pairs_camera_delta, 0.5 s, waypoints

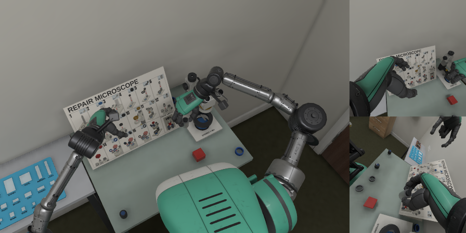R 43 16 1192, -2 54 84, -92 32 -23, 22, tips 15 30 124, 23 67 125, 6 66 125, -10 43 56, -22 41 51. L -182 28 1031, 48 21 85, 49 74 -46, 69, tips 15 -6 125, 23 -90 126, 6 -89 125, -10 -40 66, -21 -39 59. Base. Camera 1229, 2 -54 -84

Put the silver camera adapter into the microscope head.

R: position x=+18 y=-110 z=-35 grip=-15 thumb thumb_x=+1 thumb_y=+9 thumb_z=-3 index index_x=-1 index_y=-4 index_z=-1 middle middle_x=+0 middle_y=-5 middle_z=-2 ring ring_x=+0 ring_y=-1 ring_z=+0 little little_x=+1 little_y=-1 little_z=+1 | L: position x=+114 y=-34 z=+26 rotation rx=+9.6 ry=+13.8 rz=-9.1 grip=+6 thumb thumb_x=+0 thumb_y=+4 thumb_z=-1 index index_x=+0 index_y=-2 index_z=-1 middle middle_x=+0 middle_y=-3 middle_z=+0 ring ring_x=+0 ring_y=+1 ring_z=+1 little little_x=+0 little_y=-1 little_z=+0 | base forward=+0 left=+0 turn_left=+0.0
